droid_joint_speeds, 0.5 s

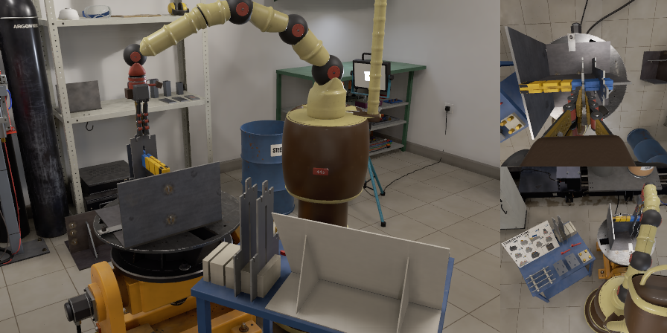R joints 61 42 17 58 0 63 -18, 398 -665 971, 0 0 -100, -69 -73 0, 5. Torso joints 225. Base. Camera 1953 131 1439, -91 -22 -34, -23 97 -1

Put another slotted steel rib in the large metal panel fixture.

[0.00, 0.06, 0.04, 0.00, 0.00, -0.10, 0.00, 1.00, 0.000, 0.000, 0.000, 0.000]
